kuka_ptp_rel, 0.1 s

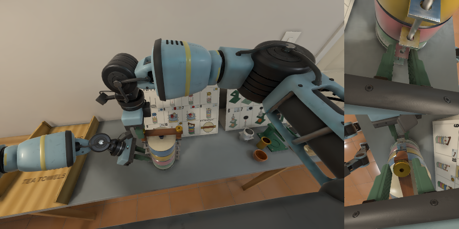R joints 126 3 -94 88 -77 87 -5, 437 66 244, 0 0 -100, 100 0 0, 34. L joints 100 45 -109 104 -58 28 -65, 438 75 50, -3 -76 -65, -100 4 0, 22. Torso joints 435. Base. Head -7 45. Camera 179 -10 569, 70 -9 -71, -13 -99 0

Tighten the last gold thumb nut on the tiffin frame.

R: PTP_REL {A1 -0.28, A2 -0.02, A3 0.01, A4 -0.02, A5 -0.18, A6 0.03, A7 -11.58}
L: PTP_REL {A1 -0.26, A2 -0.06, A3 0.02, A4 -0.15, A5 0.06, A6 -0.02, A7 -0.18}
L: GRIP(0.0)
SET_torso({t1 0.9})
